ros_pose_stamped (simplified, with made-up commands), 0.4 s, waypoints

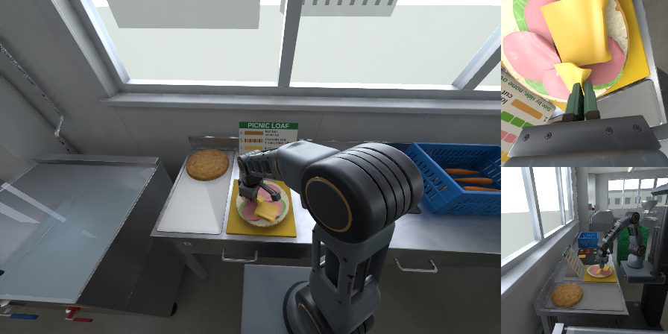R 397 180 96, 4 -1 -100, -91 41 -4, 5. Base. Camera 20 170 648, 70 3 -72, 4 -100 0
pose: {position: {x: 0.3966, y: 0.1805, z: 0.0957}, orientation: {x: -0.541, y: 0.841, z: -0.012, w: 0.014}}
gripper: {position: 0.0047}
base: {forward: 0.0000, left: 0.0000, turn_left: 0.000}

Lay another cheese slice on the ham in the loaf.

pose: {position: {x: 0.3693, y: 0.1939, z: 0.0714}, orientation: {x: -0.541, y: 0.841, z: -0.010, w: 0.013}}
gripper: {position: 0.0058}
base: {forward: 0.0001, left: 0.0000, turn_left: 0.000}
